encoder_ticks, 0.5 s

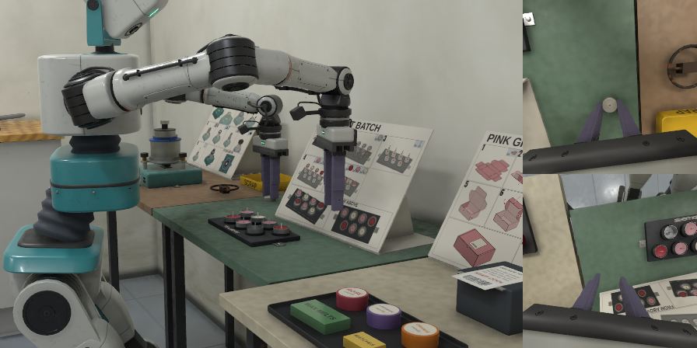R joints 107 34 -112 78 -73 81 -140, 546 -220 917, 0 0 -100, 0 100 0, 46. L joints 86 54 -96 85 -92 81 -129, 513 345 823, 0 0 -100, -34 94 0, 33. Torso joints 321. Base. Camera 146 -1644 1242, 17 97 -18, 99 -17 -1
3267,2432,770,2941,1213,2969,460,46,3025,2662,960,3011,1006,2966,579,33,321,0,0,2048

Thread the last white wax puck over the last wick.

3267,2434,770,2941,1213,2969,460,46,3056,2665,975,3033,1018,3007,596,30,321,0,0,2048
